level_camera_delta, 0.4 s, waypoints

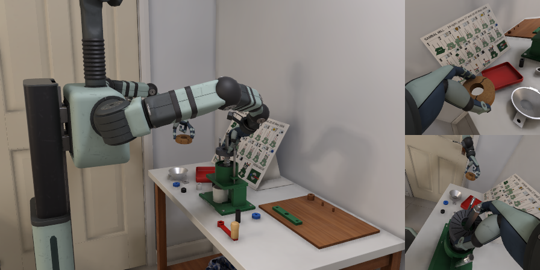R 91 397 1399, -47 88 -4, -8 1 100, 71, tips 12 -2 104, 20 82 105, 5 82 105, -8 37 47. L -89 446 1776, 10 89 -44, -97 0 -23, 68, tips 12 0 105, 20 -76 106, 5 -84 105, -8 -37 47. Base. Camera 609, 0 24 97, 100 0 0

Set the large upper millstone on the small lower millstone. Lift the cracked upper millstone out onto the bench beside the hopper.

R501501499500500500485t501521500i499489501m500490500r500500500 L500593499501480500485t501480500i499505501m501514499r500500500 B500500500
